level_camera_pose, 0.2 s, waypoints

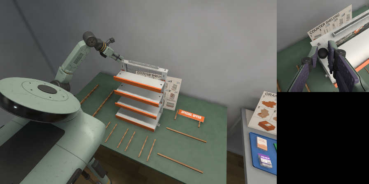R -150 532 880, 55 75 38, 55 2 -83, 21. Base. Camera 1796, -2 70 71, 100 2 0
R462633470555575538555502417021 B500500500

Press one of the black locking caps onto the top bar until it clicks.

R466631475556572541559500419010
